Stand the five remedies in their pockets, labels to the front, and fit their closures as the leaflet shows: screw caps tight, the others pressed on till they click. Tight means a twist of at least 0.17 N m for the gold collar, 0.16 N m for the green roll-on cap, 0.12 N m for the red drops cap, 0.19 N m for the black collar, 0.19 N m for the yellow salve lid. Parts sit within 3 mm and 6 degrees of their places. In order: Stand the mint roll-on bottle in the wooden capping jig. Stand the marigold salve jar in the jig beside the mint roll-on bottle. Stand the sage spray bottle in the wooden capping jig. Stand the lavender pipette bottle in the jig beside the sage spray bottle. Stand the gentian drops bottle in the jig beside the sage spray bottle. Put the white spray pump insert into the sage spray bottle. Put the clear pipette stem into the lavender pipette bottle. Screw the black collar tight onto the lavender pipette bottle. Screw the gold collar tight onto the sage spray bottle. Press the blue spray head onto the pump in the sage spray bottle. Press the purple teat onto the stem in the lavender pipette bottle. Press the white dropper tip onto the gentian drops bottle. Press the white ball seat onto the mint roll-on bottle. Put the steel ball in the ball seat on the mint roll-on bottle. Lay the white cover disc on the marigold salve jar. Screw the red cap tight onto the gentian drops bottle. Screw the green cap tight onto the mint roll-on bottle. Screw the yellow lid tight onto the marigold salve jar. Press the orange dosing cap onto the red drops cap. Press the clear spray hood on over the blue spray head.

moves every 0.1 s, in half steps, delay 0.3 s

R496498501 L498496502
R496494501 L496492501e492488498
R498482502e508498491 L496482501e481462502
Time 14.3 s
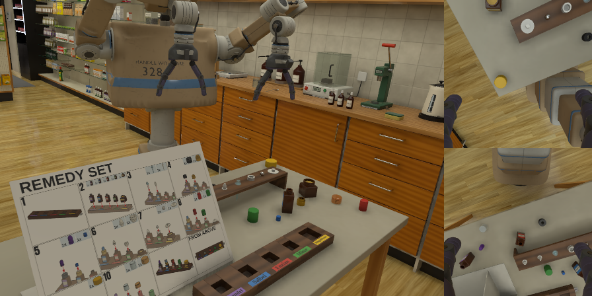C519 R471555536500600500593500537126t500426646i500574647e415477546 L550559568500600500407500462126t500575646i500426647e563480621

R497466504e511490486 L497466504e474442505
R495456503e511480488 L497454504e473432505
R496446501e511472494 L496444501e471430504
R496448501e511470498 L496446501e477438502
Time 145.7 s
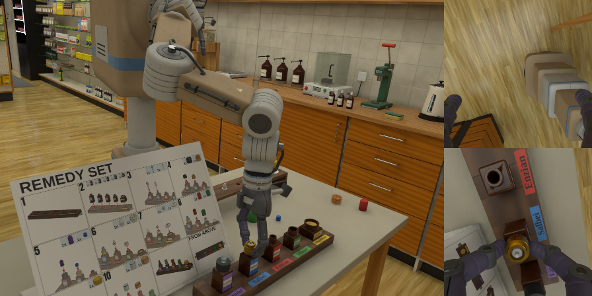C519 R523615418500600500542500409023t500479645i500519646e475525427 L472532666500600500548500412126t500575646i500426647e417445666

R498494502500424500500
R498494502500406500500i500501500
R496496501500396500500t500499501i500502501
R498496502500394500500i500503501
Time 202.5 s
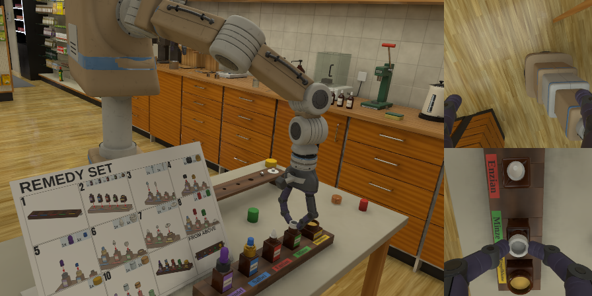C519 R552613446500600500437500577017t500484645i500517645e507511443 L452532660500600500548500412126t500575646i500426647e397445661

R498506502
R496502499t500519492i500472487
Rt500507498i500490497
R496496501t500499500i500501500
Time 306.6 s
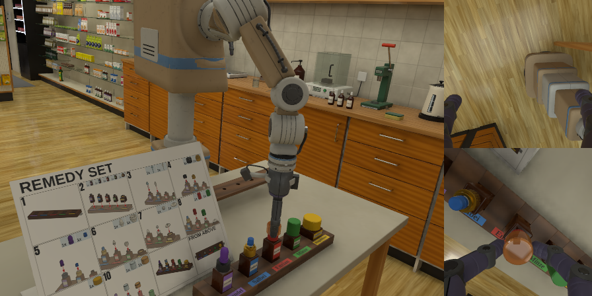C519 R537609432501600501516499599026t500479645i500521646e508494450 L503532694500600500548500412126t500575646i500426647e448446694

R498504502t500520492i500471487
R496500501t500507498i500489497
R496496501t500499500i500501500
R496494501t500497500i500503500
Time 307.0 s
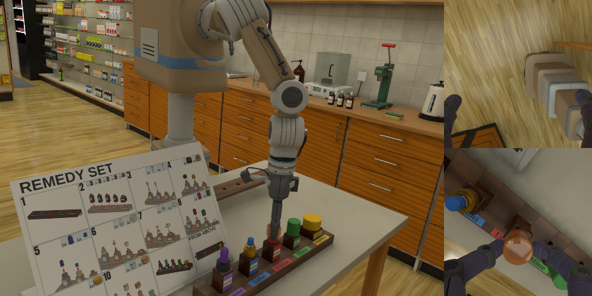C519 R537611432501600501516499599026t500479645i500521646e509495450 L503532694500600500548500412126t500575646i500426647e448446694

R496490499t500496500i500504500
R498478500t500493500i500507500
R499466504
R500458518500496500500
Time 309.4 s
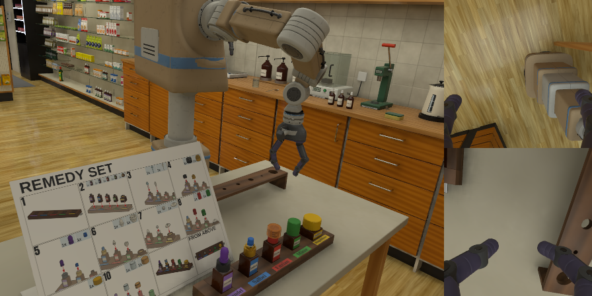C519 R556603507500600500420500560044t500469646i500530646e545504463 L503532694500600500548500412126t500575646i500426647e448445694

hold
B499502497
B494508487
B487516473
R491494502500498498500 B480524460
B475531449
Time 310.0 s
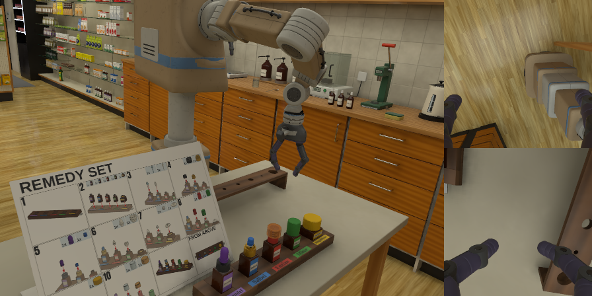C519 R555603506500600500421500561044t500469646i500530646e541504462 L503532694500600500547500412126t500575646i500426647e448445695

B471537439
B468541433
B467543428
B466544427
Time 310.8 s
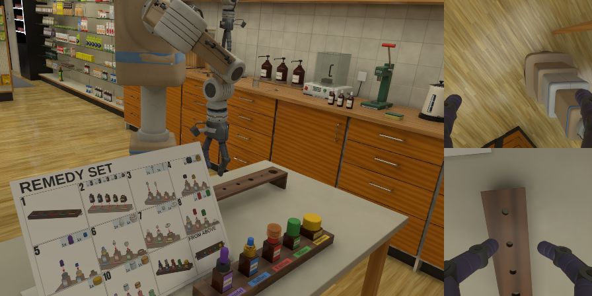C519 R486603500501600500448500585044t500469646i500530646e459504463 L506532694500600500512500401126t500575646i500426647e456445714

B484519468
B492510483
hold
hold
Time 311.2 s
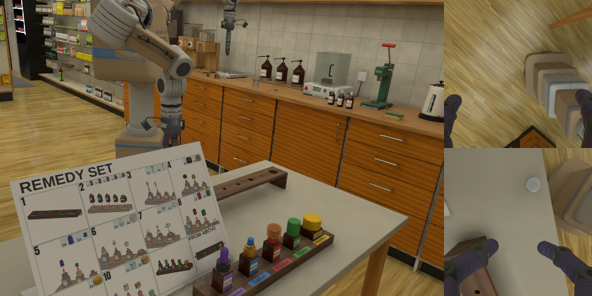C519 R462603505501600500459500591044t500469646i500530646e429504472 L507532694500600500499500400126t500575646i500426647e460445720

hold
hold
hold
hold
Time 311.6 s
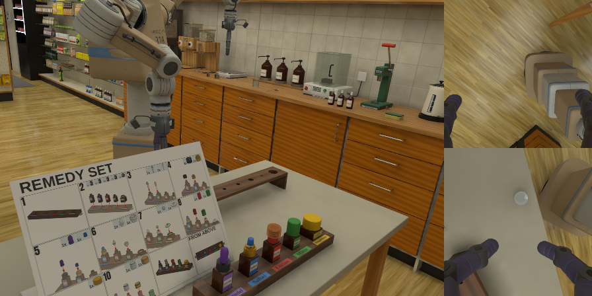C519 R460603505500600500461500592044t500469646i500530646e428504472 L508532693500600500497500400126t500575646i500426647e461445721

hold
hold
R489502496500502500500
R476508489500504500500
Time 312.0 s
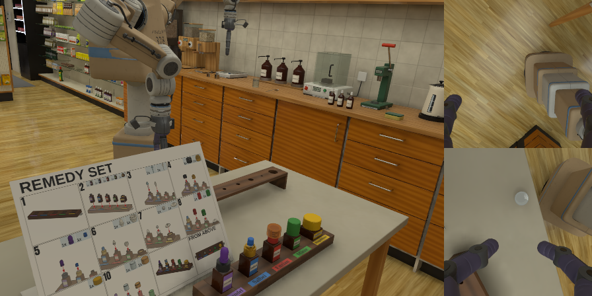C519 R459603505501600500461500592044t500469646i500530646e427504472 L507532694500600500497500400126t500575646i500426647e460445721

R464522487500506500500
R457536489500506500500
R462552494500508500500
R470562496500508500500
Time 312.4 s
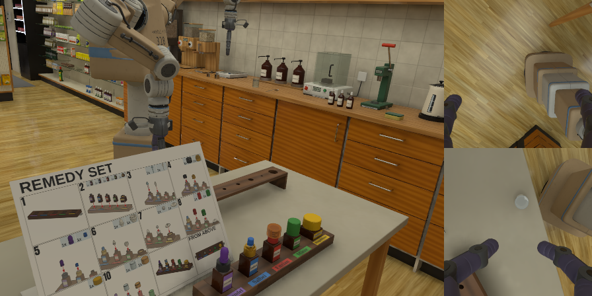C519 R456605503500600500463500593044t500469646i500530646e424503472 L508532693500600500497500400126t500575646i500426647e460445721

R480556498498506500500
R488544500498506498500
R493532503500504498500
R495520503
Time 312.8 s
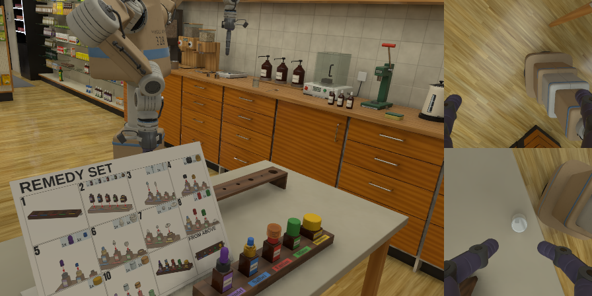C519 R449617502499600500468500595044t500469646i500530646e426507473 L507532693500600500497500400126t500575646i500426647e460445721

R498508502
hold
hold
hold
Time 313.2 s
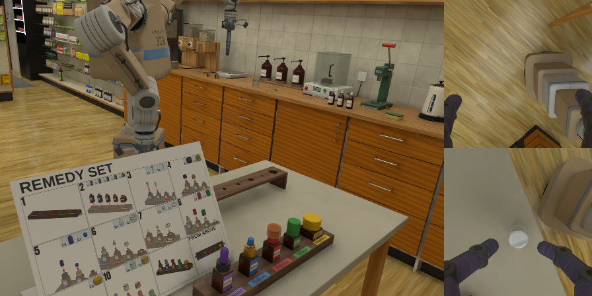C519 R448624502500600500470500595044t500469646i500530646e428510473 L507532693500600500497500400126t500575646i500426647e460445721

R500510502t500505500i500496500
R501522504
R501526504
R498524502t500502500i500497500
R498516502t500506498i500491498
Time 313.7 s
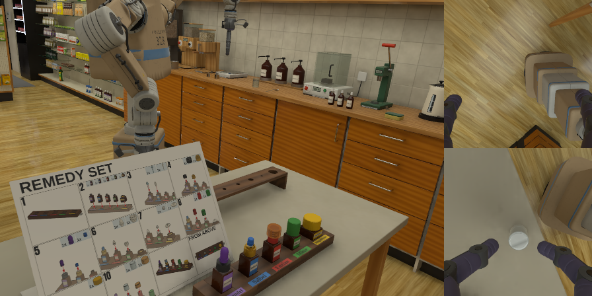C519 R449627502500600500470500595038t500473646i500528646e430512473 L507532693500600500497500400126t500575646i500426647e460445721

R498508502t500505500i500496500
R498502502i500497501
Rt500502501i500498501
Rt500504501i500497501
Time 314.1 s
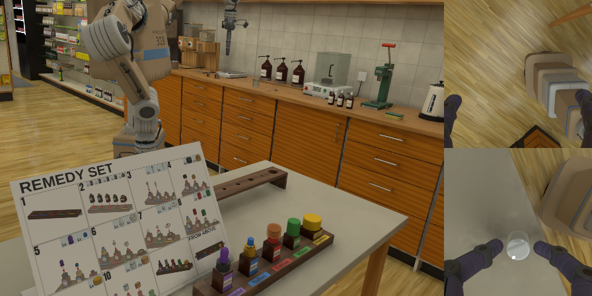C519 R449631502500600500470500595026t500478645i500521645e431515474 L507532693500600500497500400126t500575646i500426647e460445721

Rt500504500i500496500
Rt500503499i500495499
R498494502t500507496i500487495
R500480502t500512495i500480492
R503464505500496500500t500512495
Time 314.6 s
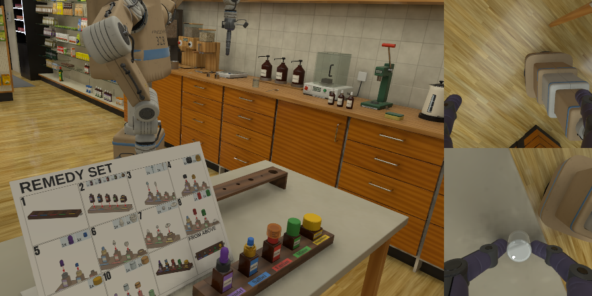C519 R449631502500600500470500595024t500481646i500521647e432515474 L507532693500600500497500400126t500575646i500426647e460445721

R518446514500484500500t500513495
R535434528500470500500
R554432548500462500500
R569438565500458502500
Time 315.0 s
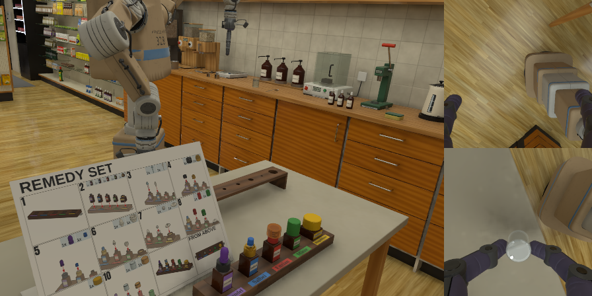C519 R451624503500600500465500594021t500481645i500519646e430511473 L507532693500600500497500400126t500575646i500426647e460445721

R571452573498458502500e593524525
R562468576498458500500e599524534
R551480570500456500500
R538488557500458502500t500510497i500485495
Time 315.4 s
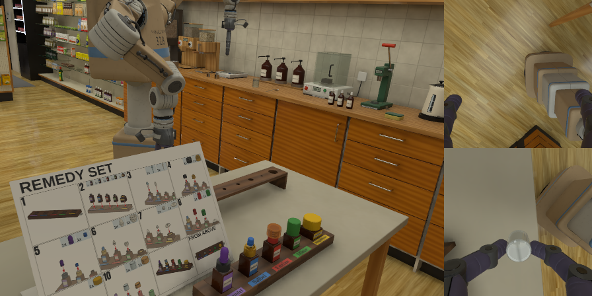C519 R466611517501600500436500576021t500482645i500519646e441513476 L508532693500600500497500400126t500575646i500426647e461445721

R527492540500466500500t500506498i500491497
R515496526500476500500t500505499i500493498
R507498514500486500500
hold
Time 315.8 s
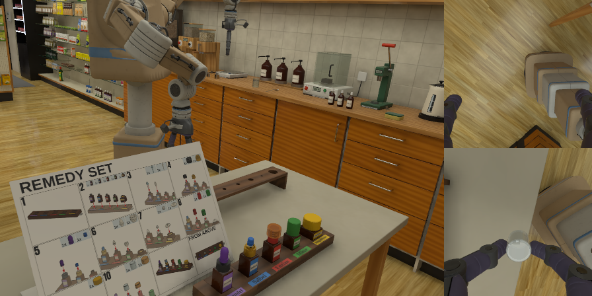C519 R473609528500600500418500557022t500481646i500519646e456516483 L508532694500600500497500400126t500575646i500426647e460445721

Rt500506498
hold
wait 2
B501497503
B506488511
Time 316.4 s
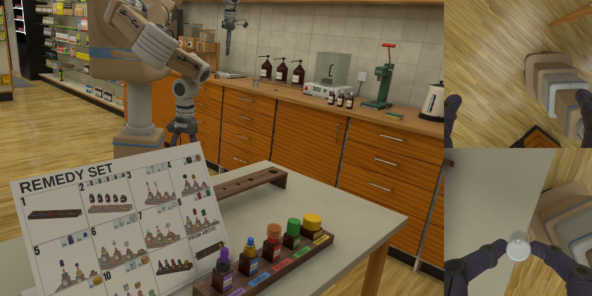C519 R475609529500600500415500552022t500481646i500520646e458517484 L507532694500600500497500400126t500575646i500426647e460445721

B512475522
B519463534
B523456542
B526450546
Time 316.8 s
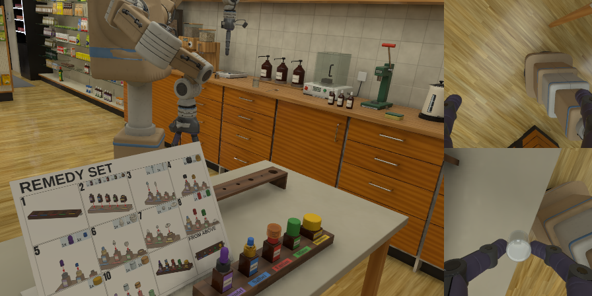C519 R480609527500600500413500549022t500481646i500520646e465517480 L507533693500600499501499400126t500575646i500426647e459445717

B527448548
B525451545
B523456540
B517467530
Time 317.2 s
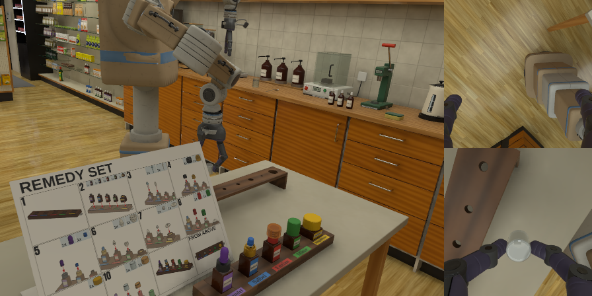C519 R502610513500600500407500537022t500481646i500520646e494517467 L507532681500600500514500401126t500575646i500426647e456445701

B511478521
hold
hold
hold
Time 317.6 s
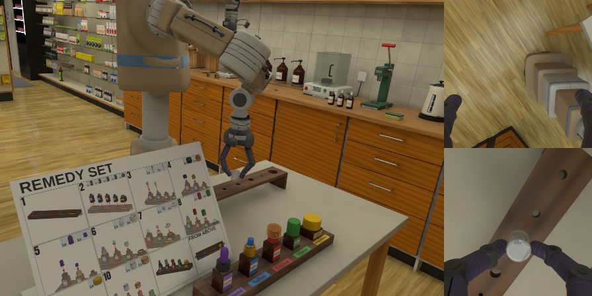C519 R520610507500600500404500528022t500481646i500520646e515517460 L508532674500600500524500403126t500575646i500426647e454445689

hold
hold
R501486494500504500500 L501498496
R500468488500508500500
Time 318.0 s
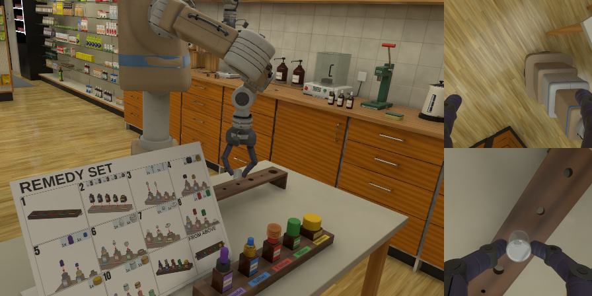C519 R519609508500600500404500528022t500481646i500520646e515517459 L507532675500600500524500403126t500575646i500426647e455445689

R500456469500512500500
R503452445500518500500
R502460417500524500500i500491497
R501468394500526500500t500507498i500490497
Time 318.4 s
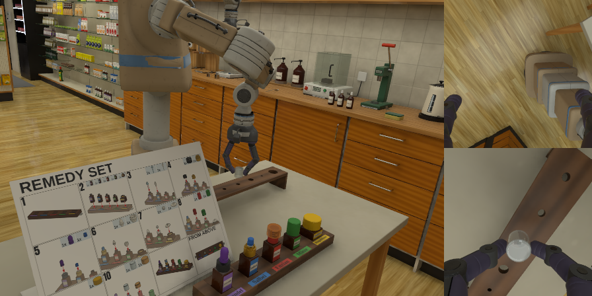C519 R520604504500600500406500533022t500481646i500520646e513513456 L508532675500600500524500403126t500575646i500426647e455445689

R499482382500526500500t500508497i500489496
R499492382500524500500
R501496382500524500500
R502498380498526500500
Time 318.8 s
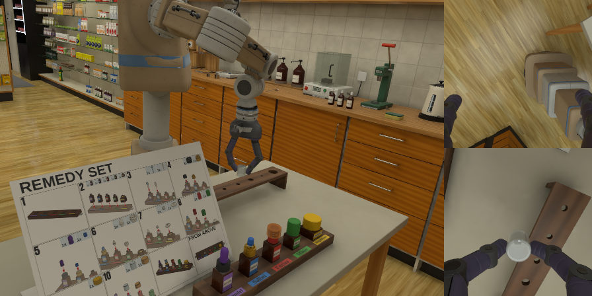C519 R520597479500600501415500552022t500481646i500520646e494504442 L507532674500600500524500403126t500575646i500426647e455445689

R501498382498526500500t500508497i500488496
R502496380498526500500t500510496i500486495
R503496382498526500500t500511496i500484494
R501496386498524500500t500509497i500486495
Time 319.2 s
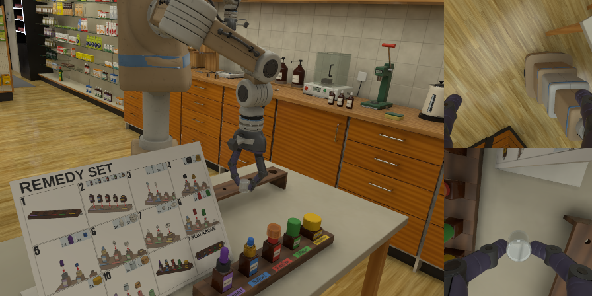C519 R521597453499600501426499568022t500481646i500520646e480499437 L507532674500600500524500403126t500575646i500426647e455445689

R503498396498524498500t500511496i500484494e500506498
R502500409498524498500t500512496i500482494e510512500
R500504429498520500500t500513495i500481493
R499510445498516500500
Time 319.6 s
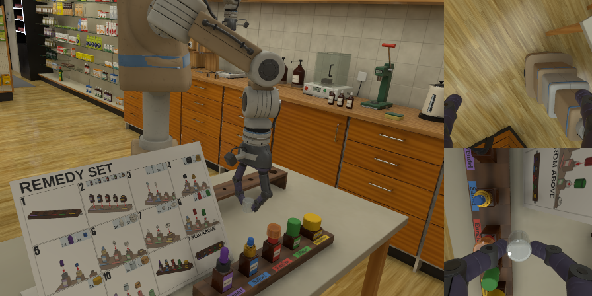C519 R522598431500600501438499579021t500482645i500519646e477498437 L507532674500600500524500403126t500575646i500426647e455445689

R498516467
R499516485498504500500t500510496i500484494
R497508495t500509497i500486495
Rt500505499i500492498
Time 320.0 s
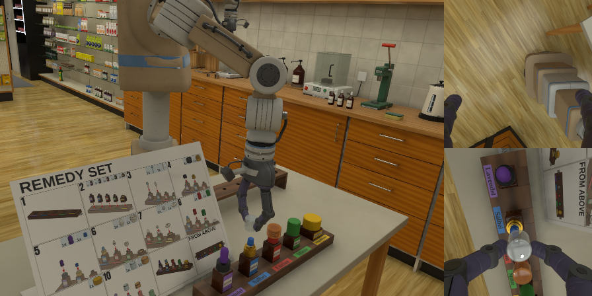C519 R523601418500600501448499585021t500482645i500519646e481500438 L508532674500600500524500403126t500575646i500426647e455445689

hold
hold
Rt500506498
R500498502
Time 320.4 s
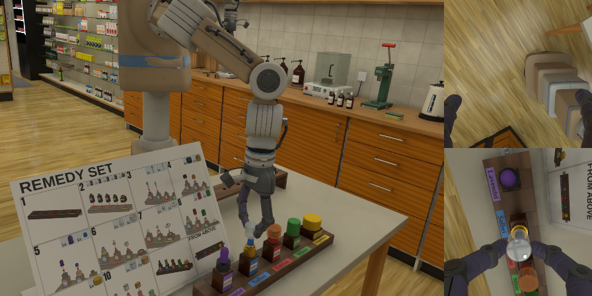C519 R522602417500600500449500586022t500481646i500520646e482501438 L507532674500600500524500403126t500575646i500426647e455445689

R501498504
hold
hold
hold
R497502504t500509496i500486495
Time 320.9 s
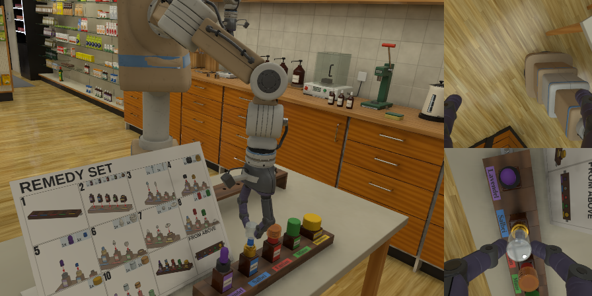C519 R523602418500600500449500586022t500481646i500520647e482501438 L508532674500600500524500403126t500575646i500426647e455445689

R497508505t500512495i500482493
R497514505
R497518504t500512496i500481493
R498518502
R498516502
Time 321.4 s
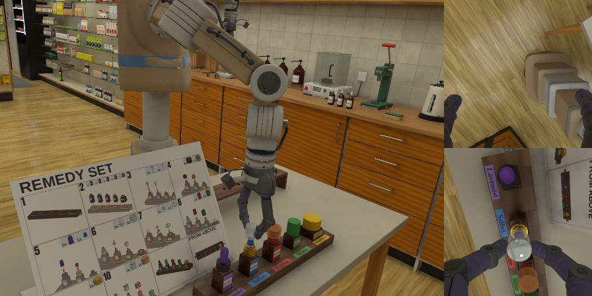C519 R523604418500600500449500586021t500482645i500520646e483501438 L507532674500600500524500403126t500575646i500426647e455445689

R498512502
R498510502
R498510502
R498512502
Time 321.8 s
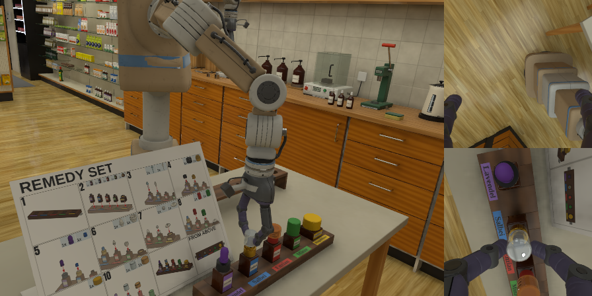C519 R523608418500600500449499586021t500482646i500519646e485503439 L508532674500600500524500403126t500575646i500426647e455445689

R496516501t500515494i500478491
R496520501t500517493i500475490
R496520501t500520491i500472488
R496516499t500522490i500469486
